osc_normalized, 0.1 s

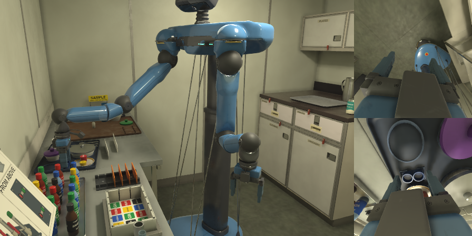R 688 -258 909, 0 0 -100, -50 -87 0, 70. L 246 453 865, 0 0 -100, 34 -94 0, 94. Base. Camera 1083 988 1445, -64 -72 -26, -75 67 -1

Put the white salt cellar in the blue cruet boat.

[-0.034, -0.048, 0.111, 0.001, -0.019, -0.014, -0.49, 0.000, 0.000, 0.000, 0.000, 0.000, 0.000, -1.00, 0.000, 0.000, 0.000]
